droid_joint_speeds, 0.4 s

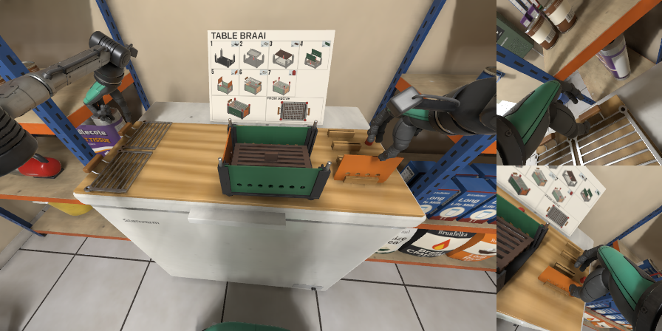R joints 108 78 -90 131 59 -69 59, 500 -242 134, 14 0 -99, 99 0 14, 36, tips 15 21 124, 24 72 125, 7 72 125, -10 40 66, -22 39 59. L joints 101 36 -89 39 55 -92 91, 656 483 76, 0 -4 -100, 0 -100 4, 48, tips 15 -15 124, 24 -78 125, 7 -78 125, -10 -40 66, -21 -39 59. Torso joints 202. Base. Head 5 36. Camera 163 8 400, 69 8 -72, 9 -100 -2

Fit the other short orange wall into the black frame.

[-0.03, 0.00, -0.01, 0.00, -0.04, 0.02, 0.02, 0.68, 0.000, 0.012, 0.000, 0.000, -0.013, 0.000, 0.000, -0.010, 0.000, 0.000, 0.000, 0.000, 0.000, 0.000, 0.000, 0.00, 0.00, 0.00, 0.00, 0.00, 0.00, 0.00, 0.50, 0.000, 0.000, 0.000, 0.000, 0.000, 0.000, 0.000, 0.000, 0.000, 0.000, 0.000, 0.000, 0.000, 0.000, 0.000, 0.000, 0.000, 0.000, 0.000, 0.00, 0.00]
